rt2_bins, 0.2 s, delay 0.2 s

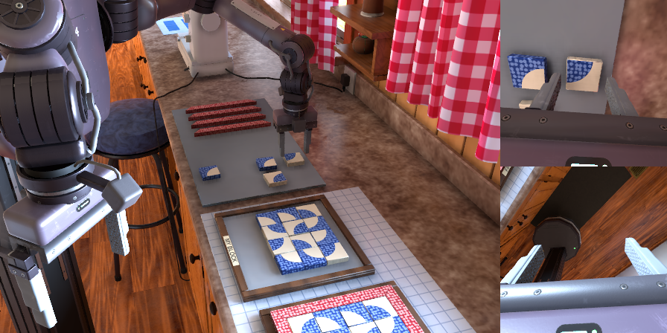R 468 -335 361, 0 0 -100, 0 -100 0, 110. L 377 525 49, 0 0 -100, 78 63 0, 60. Base. Camera 826 -625 762, -39 76 -53, 90 44 -2

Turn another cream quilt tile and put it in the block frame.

0 128 128 128 128 128 128 0 128 128 123 128 128 128 117 128 128 128
